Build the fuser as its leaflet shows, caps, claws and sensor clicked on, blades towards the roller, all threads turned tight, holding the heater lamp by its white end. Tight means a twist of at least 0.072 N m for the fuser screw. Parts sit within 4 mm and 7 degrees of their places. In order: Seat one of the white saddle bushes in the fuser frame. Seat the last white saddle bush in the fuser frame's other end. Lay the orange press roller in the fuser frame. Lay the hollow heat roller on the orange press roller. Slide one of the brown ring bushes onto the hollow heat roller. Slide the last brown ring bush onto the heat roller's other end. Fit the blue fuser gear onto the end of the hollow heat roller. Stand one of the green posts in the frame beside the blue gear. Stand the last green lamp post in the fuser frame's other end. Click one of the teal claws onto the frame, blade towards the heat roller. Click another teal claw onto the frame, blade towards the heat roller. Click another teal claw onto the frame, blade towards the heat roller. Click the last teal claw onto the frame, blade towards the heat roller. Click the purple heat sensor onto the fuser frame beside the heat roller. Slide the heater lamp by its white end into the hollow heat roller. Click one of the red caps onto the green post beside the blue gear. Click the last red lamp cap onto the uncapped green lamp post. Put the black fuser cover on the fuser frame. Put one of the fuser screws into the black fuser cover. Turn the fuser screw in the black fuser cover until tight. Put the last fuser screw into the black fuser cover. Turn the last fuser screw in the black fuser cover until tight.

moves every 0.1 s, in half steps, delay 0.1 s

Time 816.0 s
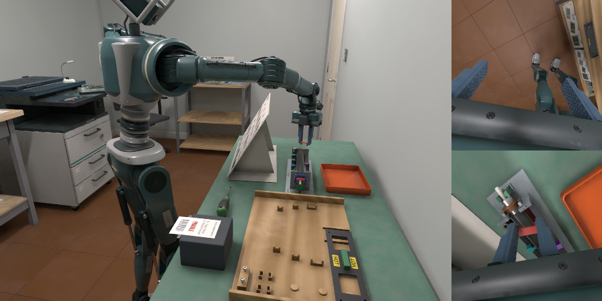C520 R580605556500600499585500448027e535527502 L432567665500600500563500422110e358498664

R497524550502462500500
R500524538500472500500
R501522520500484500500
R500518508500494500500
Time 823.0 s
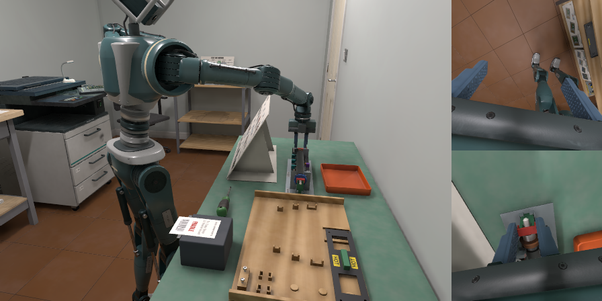C520 R580617568501600499598499478027e533535516 L432566665500600500563500422110e358498664

R500510498
R500502498
R500498498
R500494498
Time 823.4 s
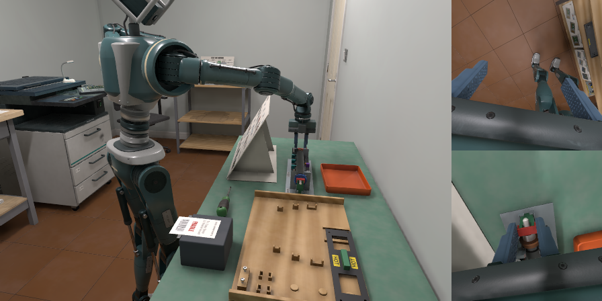C520 R580617568500600499598499478027e533535516 L432567665500600500563500422110e358498664

R500492500
R500494500
hold
hold
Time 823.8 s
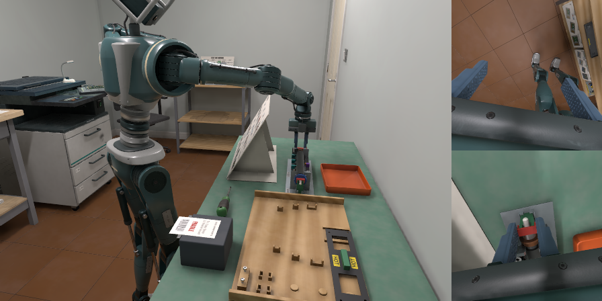C520 R580616568500600499598500478027e534535515 L432567665500600500563500422110e358498664

hold
R500502500
R500506500500500500510
R500506500500500500508
hold
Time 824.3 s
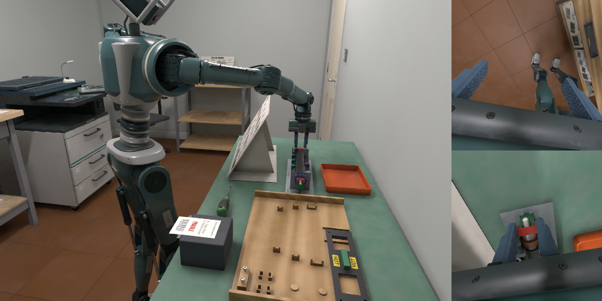C520 R580617568500600499598500478031e534535515 L432567665500600500563500422110e358498664

hold
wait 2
R500486500
R500472500
R500464500
